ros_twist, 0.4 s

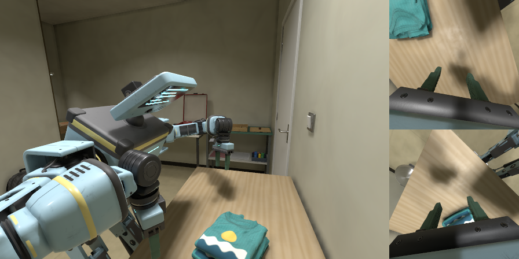R 324 -263 978, 0 7 -100, -76 65 4, 60. L 418 270 975, -1 -11 -99, -76 65 -7, 60. Base. Camera 553 -599 1346, -30 93 -20, 95 30 -2

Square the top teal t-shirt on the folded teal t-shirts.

finished: true
